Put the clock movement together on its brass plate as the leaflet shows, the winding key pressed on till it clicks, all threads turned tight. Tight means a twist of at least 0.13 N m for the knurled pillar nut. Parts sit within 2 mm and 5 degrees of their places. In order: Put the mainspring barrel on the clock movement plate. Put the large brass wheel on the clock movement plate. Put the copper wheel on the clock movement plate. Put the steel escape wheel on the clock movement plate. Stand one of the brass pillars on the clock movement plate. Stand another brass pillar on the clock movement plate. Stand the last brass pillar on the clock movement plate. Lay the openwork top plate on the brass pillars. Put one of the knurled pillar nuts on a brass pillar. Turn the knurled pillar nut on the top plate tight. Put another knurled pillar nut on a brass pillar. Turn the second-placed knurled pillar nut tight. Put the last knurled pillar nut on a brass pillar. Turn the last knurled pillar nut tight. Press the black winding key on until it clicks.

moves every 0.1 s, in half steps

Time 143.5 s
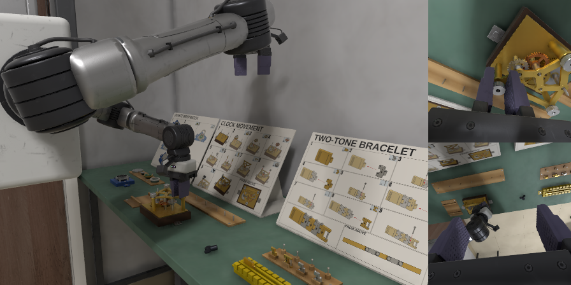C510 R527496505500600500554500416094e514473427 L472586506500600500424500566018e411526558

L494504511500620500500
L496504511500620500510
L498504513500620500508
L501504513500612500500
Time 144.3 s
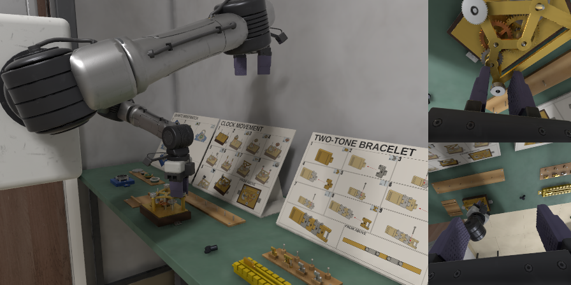C510 R527496505500600500554500416094e514473427 L471587509500600500534500594028e411519560

L500500500
hold
hold
hold
L502500496500452500500
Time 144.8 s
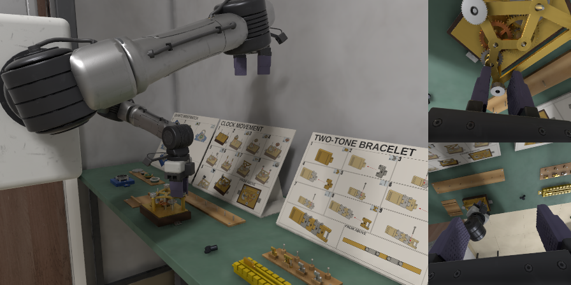C510 R527496505500600500554500416094e514473427 L471587509500600500534500594026e411519560

L506500492500404500500e505510496
L509500492500386500500
L510500496500384500500
L508500501500382500500
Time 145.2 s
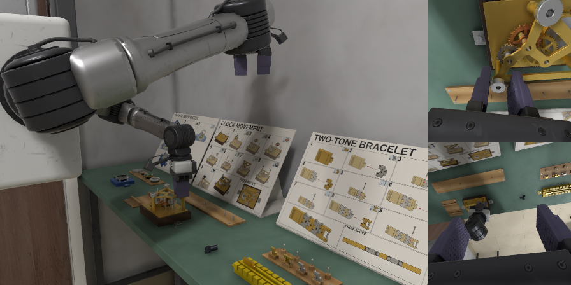C510 R527496505500600500554500416094e514473427 L473587508500600500459500591026e411522559

L507500502500382500500
L504500502500382500500
L501500502501384502500
L500500500501384502500
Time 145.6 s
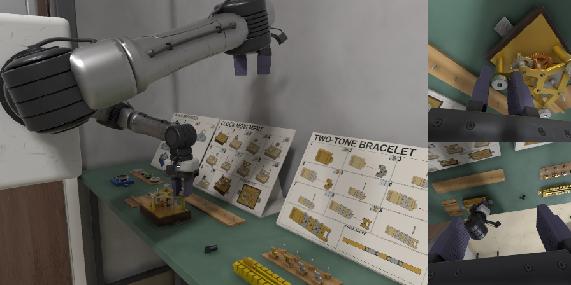C510 R527496505500600500554500416094e514473427 L474587508500600500404500528026e410527558

L500500500500384500500e495516497
L500500500500382500500
L500500500500382500500
L502500499500382500500
